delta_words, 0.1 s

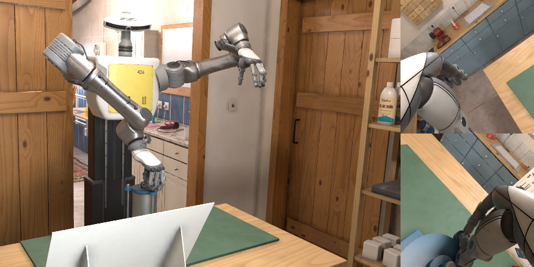R -147 443 1430, -1 100 -1, 77 0 -63, 1, tips 18 38 122, 19 62 124, 7 48 67, -11 46 60. L 201 73 1780, 0 100 0, -56 0 83, 104, tips 9 10 133, 25 -112 135, 7 -113 135, -11 -113 131. Base. Camera 626, 1 16 99, 100 -4 0

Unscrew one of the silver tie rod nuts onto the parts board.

R right 0 tipaway 1 ccw 13 close 1t501508498i501491496m500500501r500499500 L right 1 tipaway 0
